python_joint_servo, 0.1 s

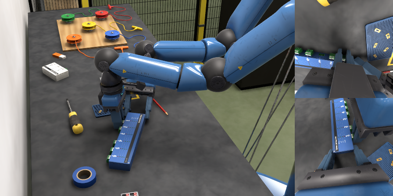R joints -21 24 74 40 -77 116, 566 121 869, 8 70 -71, 99 -12 0, 60. L joints -6 37 63 0 -107 -1, 620 164 865, -12 2 -99, -12 -99 0, 15. Torso joints 670. Base. Camera 475 1090 1565, 5 -84 -54, -100 -6 0
right.servo_j([-0.368, 0.418, 1.300, 0.698, -1.344, 2.027])
right.gripper.move(0.060)
left.servo_j([-0.098, 0.654, 1.091, -0.007, -1.866, -0.021])
left.gripper.move(0.015)
torso.move(0.670)
base.move(0.000, 0.000, 0.000)

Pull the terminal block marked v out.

right.servo_j([-0.368, 0.418, 1.296, 0.705, -1.359, 2.020])
right.gripper.move(0.050)
left.servo_j([-0.099, 0.662, 1.085, -0.007, -1.845, -0.033])
left.gripper.move(0.000)
